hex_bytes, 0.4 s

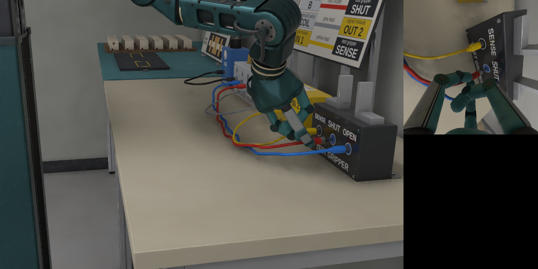R 199 268 873, 57 81 15, 72 -40 -56, 12, tips 0 -6 147, -19 -11 99, -14 8 152. Base. Camera 1145, 0 29 96, 100 -1 0

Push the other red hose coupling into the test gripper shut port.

85A8638617D9837811FFF8008008008008008008008008007FF8007FE
